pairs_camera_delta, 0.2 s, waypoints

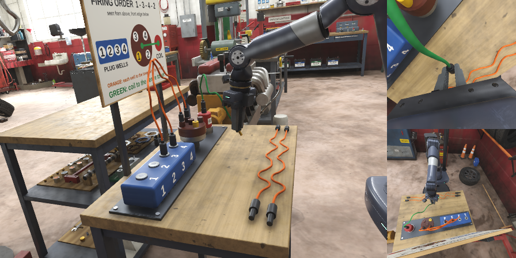R 144 -12 945, -1 92 39, 74 -26 63, 17. Camera 1221, -10 -94 -32

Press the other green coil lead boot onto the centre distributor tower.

position x=-22 y=-48 z=+8 rotation rx=+6.5 ry=-9.2 rz=+6.1 grip=-17
